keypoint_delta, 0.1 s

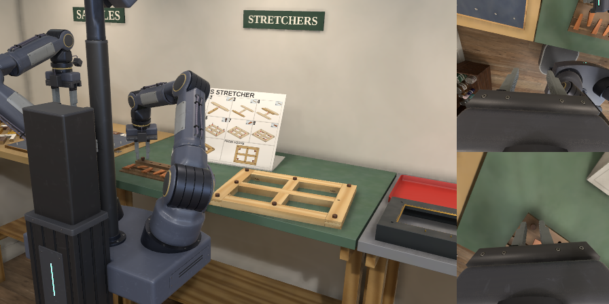R -313 523 1616, -3 99 17, 98 0 20, 26. L -547 321 1504, 0 100 0, 92 0 -39, 59. Base. Camera 560, 1 30 95, 100 -2 0

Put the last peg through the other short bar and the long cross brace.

R500500500524500505474500494 L500500500 B500500500
